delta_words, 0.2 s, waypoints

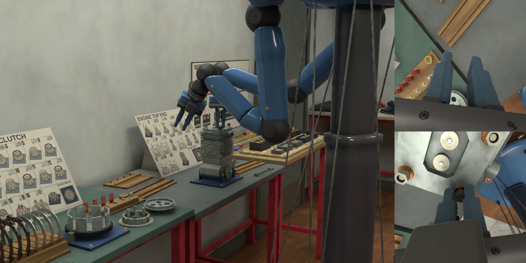R 96 317 2053, 0 100 0, 100 0 5, 12. L -61 283 1836, -43 85 30, 90 42 9, 22. Base. Camera 1349, 0 17 99, 100 0 0

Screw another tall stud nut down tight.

R up 1 near 1 cw 28 close 12 L near 1 B500500500
